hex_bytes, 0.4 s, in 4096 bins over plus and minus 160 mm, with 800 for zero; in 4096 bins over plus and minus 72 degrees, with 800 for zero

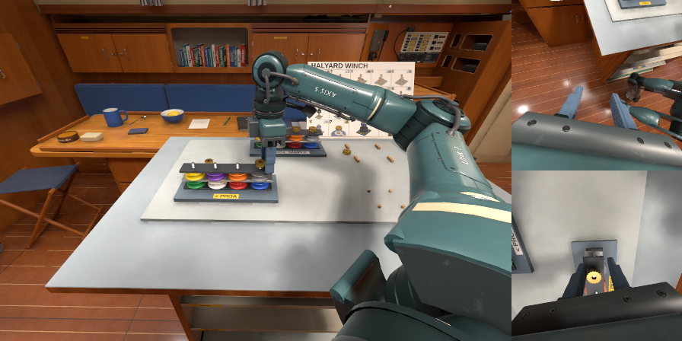R 29 271 442, 0 100 0, 16 0 -99, 39. L -465 196 30, 28 81 52, 88 0 -47, 50. Base. Head -40 33. Camera 368, 0 55 83, 100 0 0

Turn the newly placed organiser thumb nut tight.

7CD9397FC8057FF807A818008008008008008008B2800800800800800
